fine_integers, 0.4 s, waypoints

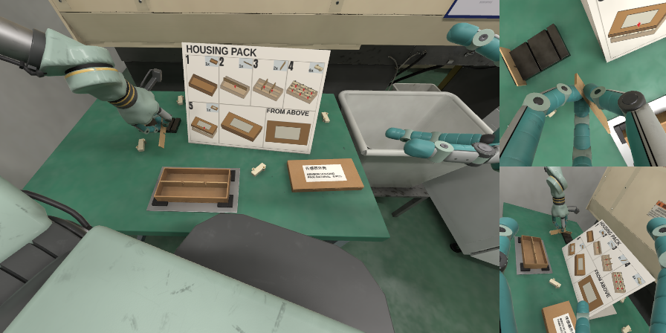R 359 -114 348, 19 98 -7, 98 -20 -4, 142, tips 0 -82 147, 71 41 147, -71 41 147. L 426 420 116, 44 8 -89, 27 -96 5, 0, tips 0 9 147, 6 -5 146, -6 -5 146. Base. Head 19 53. Camera 94 25 502, 56 20 -81, 33 -94 0
35887,-11378,34750,-14263,-11205,-12802,14210,0,-8181,14669,7068,4079,14675,-7069,4080,14675,42564,41969,11561,-30109,-4375,-7255,35,0,910,14661,576,-476,14609,-623,-495,14579,0,0,0,3352,9332

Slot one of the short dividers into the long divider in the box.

35916,-11423,34737,-14266,-11203,-12817,14210,0,-8180,14669,7068,4079,14675,-7068,4079,14675,34462,33088,9349,-31033,-4827,-1453,46,0,-288,14019,-524,523,13809,606,329,13794,-5,4,0,3353,9332
